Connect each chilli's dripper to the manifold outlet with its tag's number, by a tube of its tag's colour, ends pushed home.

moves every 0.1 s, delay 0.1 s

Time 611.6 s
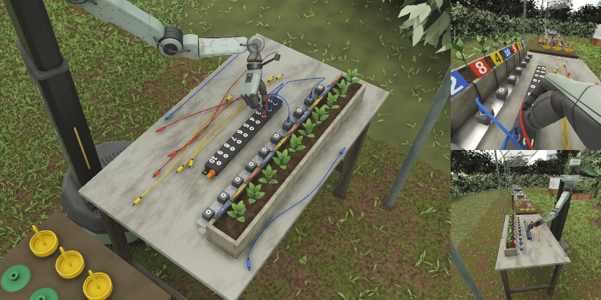C551 R538854589541586470440500420000t521545648i522567650m508553578r487550569e445800630

R501511501
R501506501r500500501
R502500500m500500501r500500502
R502499500t499507498i501493498
R502499500t500507498
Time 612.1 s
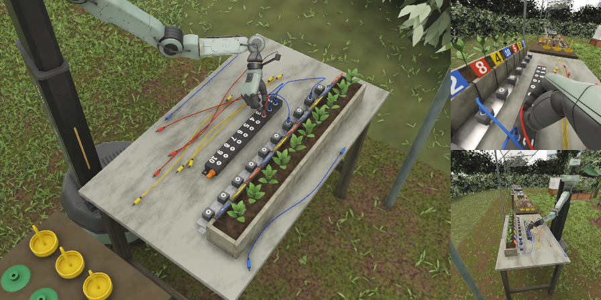C551 R539853589540587470440500420000t520546648i522567650m508553579r487550571e445800630

R501499500t500504499i501496499m500500503r500499502
Rt500497500i500501500m500498505r500498505
Rt500493500i499505500m500497506r500499507
Ri499506500m500498505r500499507
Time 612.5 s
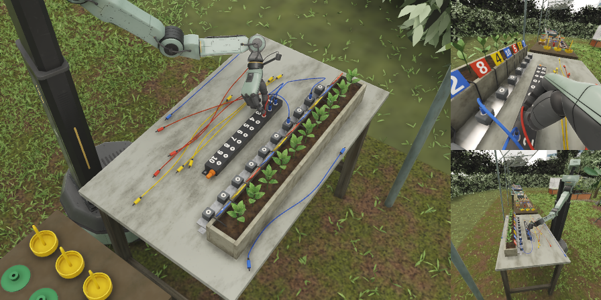C551 R539853589540587470441500420000t519545648i522569650m508552583r487549574e445800629

Ri499506500m500500503
Ri500503500m500501502
Rm500501502
R499499502t500498500m500501502
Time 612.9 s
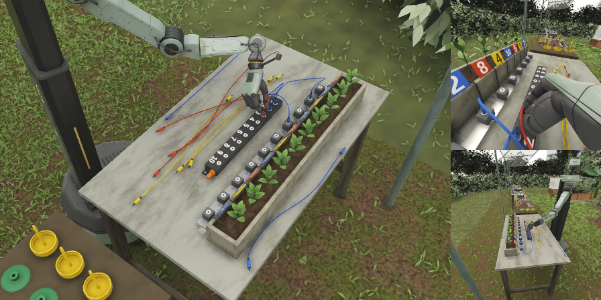C551 R539853589540587470441500420005t519539648i521574650m508551587r487548580e446799629

R493493507500499498500m500501502
R486487514500497497500
R483481523500495496500
R484475530500494496500
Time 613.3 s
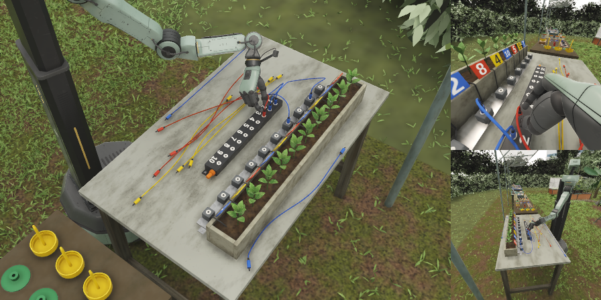C551 R534847596545585473444503417007t519537648i521574650m508552589r487548580e437808632

R481477526502491500500
R477483518504487505500
R472488510504485508500
R464494500503483511500
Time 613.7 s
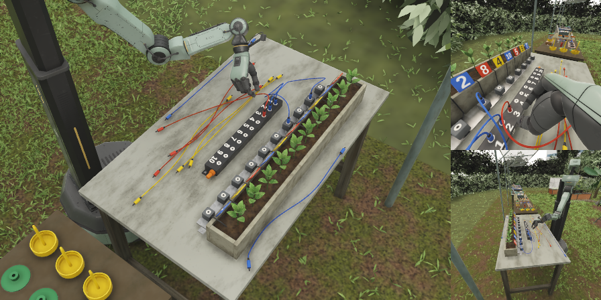C551 R526840604546587483457505410007t519537648i521574650m508552589r487548580e426816633

R457501491502481513500
R455505485499480514500
R456507483497480515500
R457508484496482516500
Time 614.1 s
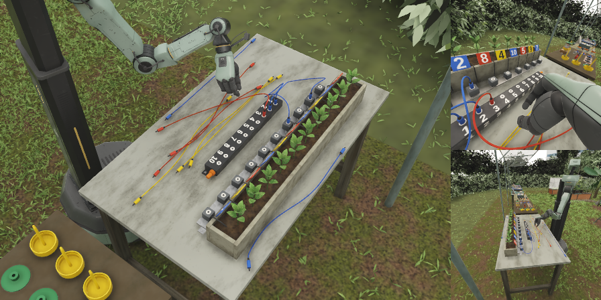C551 R507840601531595495485500401007t519537648i521574650m508552589r487548580e410826628

R457508485493483518500
R458508486491482519500
R458509486490482520500
R458509487488483521500
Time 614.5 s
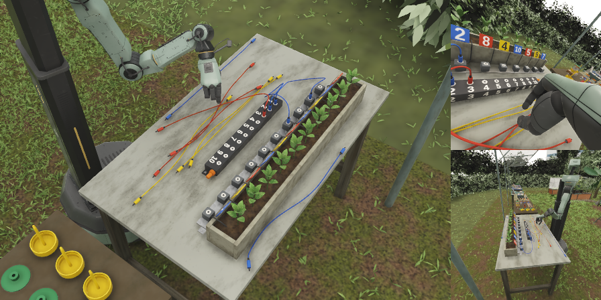C551 R486844594506599490514489402007t519537648i521574650m508552589r487548580e396831627

R458510487487484523500
R459511488487486526500
R459511488487487527500
R458511488487488527500
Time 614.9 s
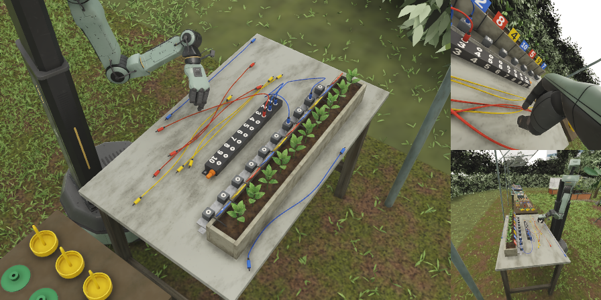C551 R466848587475592469543482411007t519537648i521574650m508552589r487548580e383834627

R457512488487489527500
R457513488487490526500
R459513488488491524500
R464514489491495520500
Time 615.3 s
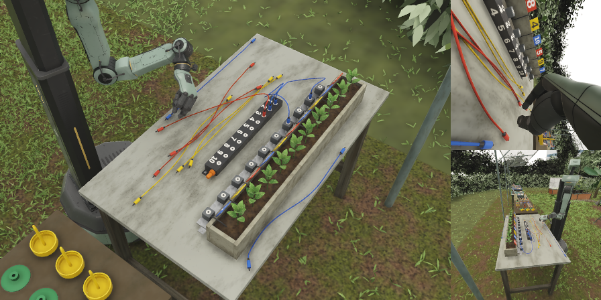C551 R446852581450568447563487424007t519537648i521574650m508552589r487548580e368835626

R471517491494501516500
R482519493497507512500
R492518496500509508500
R498510499501506503500
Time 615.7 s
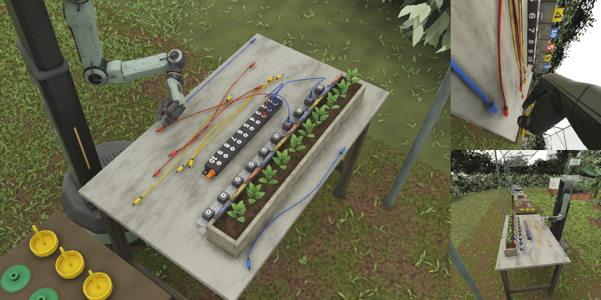C551 R434860577433550446561497421007t519537648i521574650m508552589r487548580e367835626

hold
R500499500
hold
R500502500
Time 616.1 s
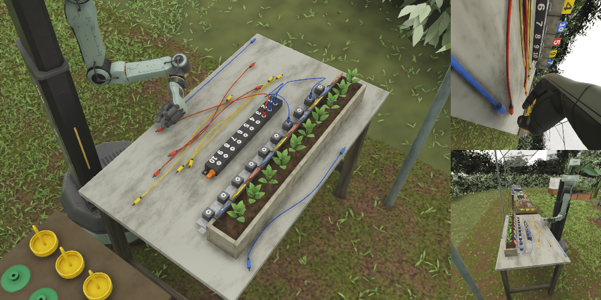C551 R434861577432550447560497420007t519537648i521574650m508552589r487548580e368835626

R500508500
R500513500500501500500
R499514500
R500513500
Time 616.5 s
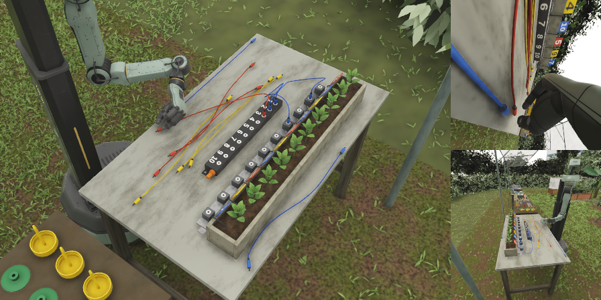C551 R434865577431550447559497420007t519537648i521574650m508552589r487548580e368835626

R500512500
R500509500t500501500i500498500
R500505500t500499500i499500500
R500504500t501504499i501496499m500500499r500500499
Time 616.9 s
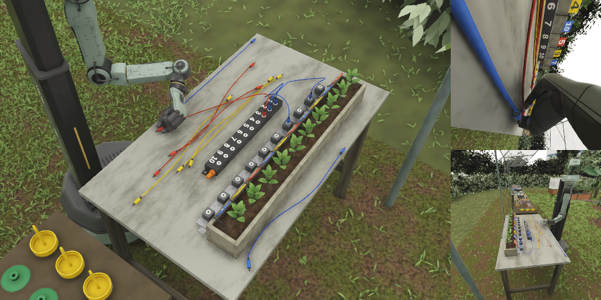C551 R434869577431550447559497420007t519537648i521574650m508552589r487548580e368835626

Rt501508499i501492498m500500496r500500496
Rt502510498i502490497
R499503500m500500496r500500496
R499502501i502490497m500500496r500500497
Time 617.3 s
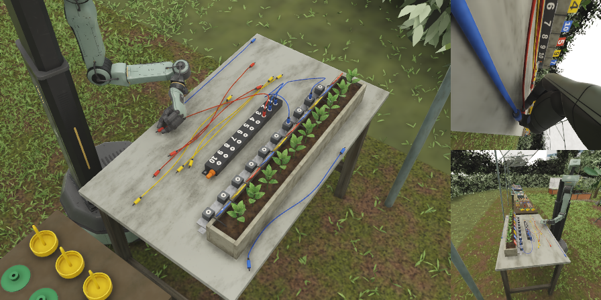C551 R434869577431550447559496420000t519544647i521573650m508552586r487548576e368835626

R499499501m500500496r500500497
R499496501m500500496r500500497
R499490500t500504499i501493498m500500496r500501497
R500486500t500503500i500498500m500500496r500501497
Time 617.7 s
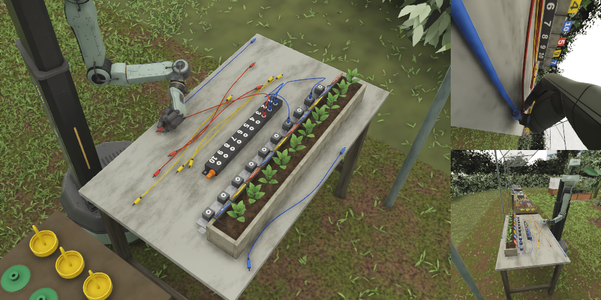C551 R434867577431550447559497420000t520543647i522570649m508553581r487549573e367835626

R500484500t500501500i499500500m500501497
R500482500m500501500r500501499
R500487500t500502499i500497499m500500501r500501500
Rm500500502r500501501
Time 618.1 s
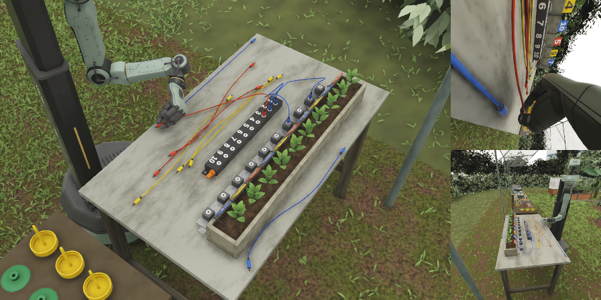C551 R434860577431550448559497420001t520542648i521571650m508554578r487550570e368835626

hold
Rr500500501
R500499500t500503500m500500501
R502489501501498497500t500504499
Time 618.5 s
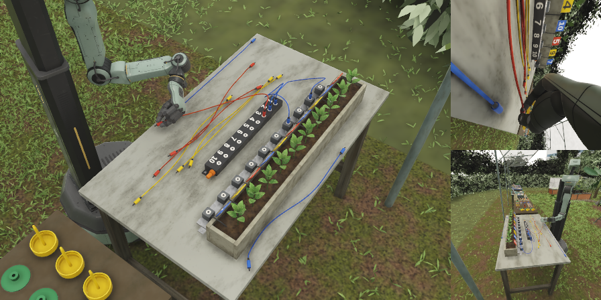C551 R434859577432551447560497420000t520542648i521571650m508553580r487550571e368835626

R504475502502495491500i500496499m500500499
R505463503503495488500r500500499
R506454503503497487500t500504499i501495499
R511452504503498488500t500505499i501494499m500500498r500501498
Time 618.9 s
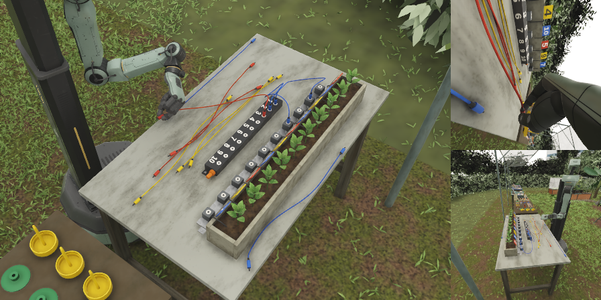C551 R437845578444563446563490423000t520543648i521571650m508553579r487550571e366835626

R517453506502499488500t500507498i501493498r500501498
R526460509502500487500t501508498i501492498m500501498r500501498
R533469512503500486500t501510497i501491497m500501498
R539480515504500485500i502490497r500500499
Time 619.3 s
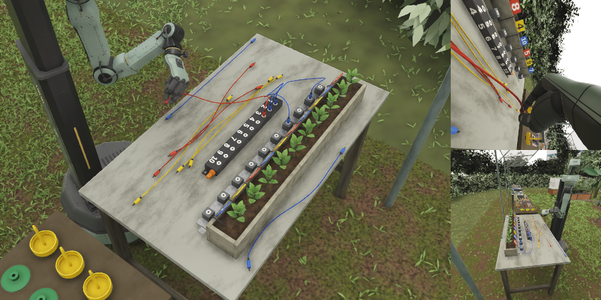C551 R450826583461577449561479423000t519544648i521570650m508554577r487552568e378834627

R543490516506501485500
R545495516507501485500
R545497515508500484500t501511497i501489497
R544499515509501484500t502511497
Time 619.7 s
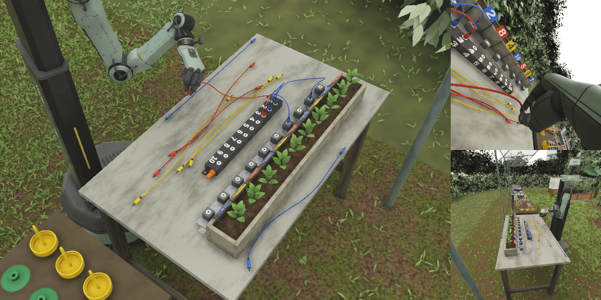C551 R469825589478587457555475420000t519544648i522570650m508554576r487551568e392832629

R544499515511503486500
R545499515512504488500i502489496
R545499515512505489500
R531500510509504493500
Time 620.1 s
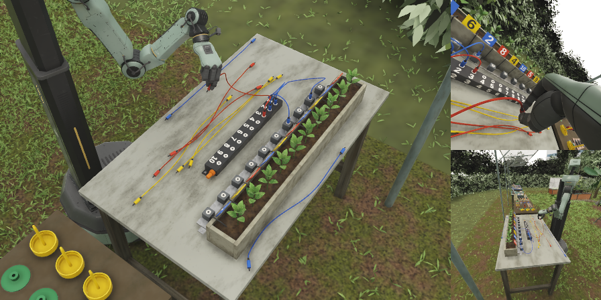C551 R489825597493596474545479413000t519544648i522570650m508554576r487551568e407827630

R512500504
Rt502510497
R499499500500500499500t501506498i501494498r500501499
Rt501504499i500496499r499500500
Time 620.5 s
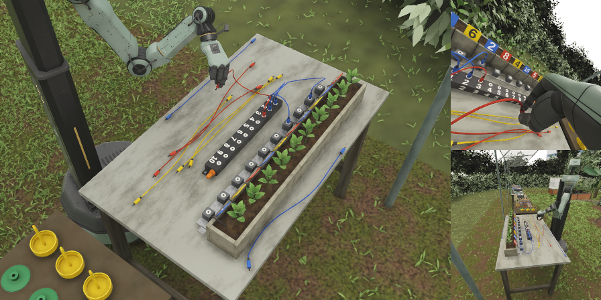C551 R492825598495597477543481412000t519544648i522570650m508554576r487552568e410826630

Rm500499501r500500501
Rm500499502r500499502
hold
hold
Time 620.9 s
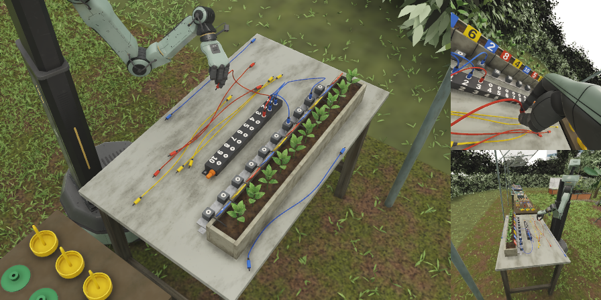C551 R493825598495597477543481412000t519543648i521570650m508553578r486551569e410826630

R499500499
R499500499 B501500500
R498500499 B503500500
R497500498 B504500500
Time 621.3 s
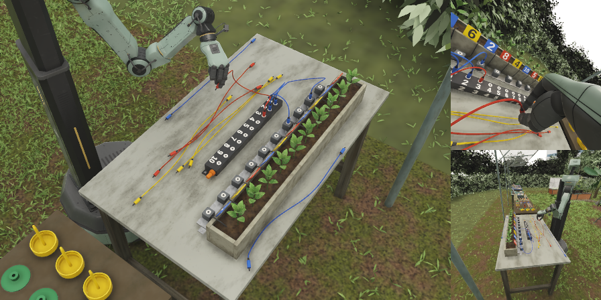C551 R492825598495597477543481412000t519543648i521570650m508553578r486551569e410826630

R496500497 B505500500
R495500497 B506500500
R494500496 B507500500
R493500495 B508500500
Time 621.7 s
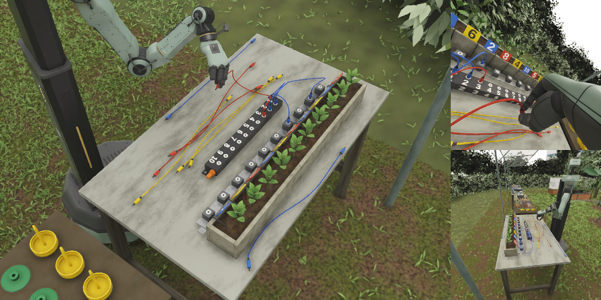C551 R492825598495597477543481412000t519543648i521570650m508553578r486551569e410827631

R492500495 B509500500
R492500495 B510500500
R491500494 B512500500
R490500493 B513500500
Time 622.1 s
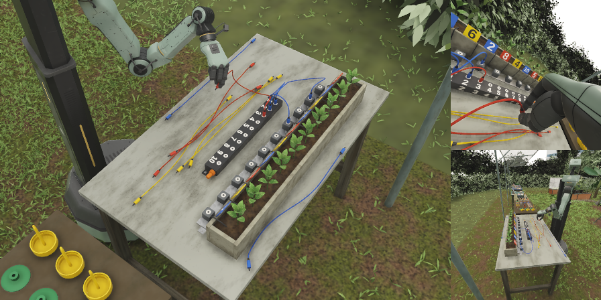C551 R492825598495597477543481412000t519543648i521570650m508553578r486551569e411828632

R490500493 B513500500
R490500493 B513500500
R488500492 B514500500
R488500492 B515500500
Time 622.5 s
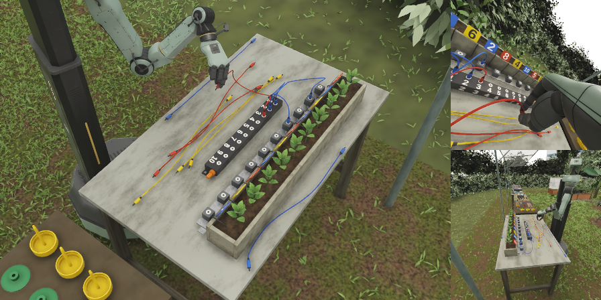C551 R492825598495597477543481412000t519543648i521570650m508553578r486551569e412829634

R488500492 B515500500
R488500491 B516500500
R487500491 B516500500
R487500491 B516500500
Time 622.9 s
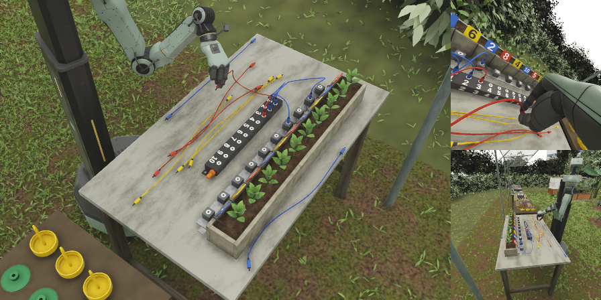C551 R493825598495597477543481412000t519543648i521570650m508553578r486551569e414831637

R486500491 B516500500
R486500491 B517500500
R487500491 B517500500
R487500491 B517500500
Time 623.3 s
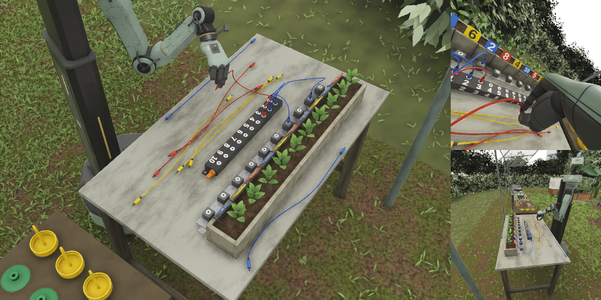C551 R493825598495597477543481412000t519543648i521570650m508553578r486551569e415832640

R487500491 B516500500
R487500491 B516500500
R487500491 B516500500
R488500492 B515500500
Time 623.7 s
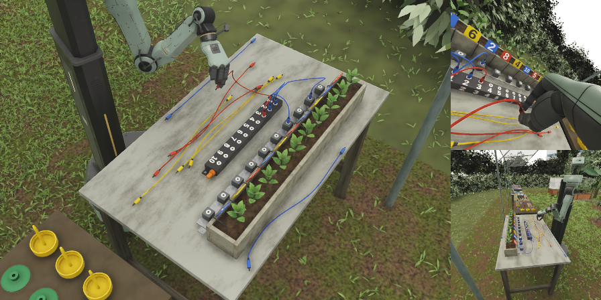C551 R493825598495597477543481412000t519543648i521570650m508553578r486551569e416833644

R488500492 B515500500
R488499492 B514500500
R489500493t502506499m500500501r500500501 B513500500
R490500493 B513500500
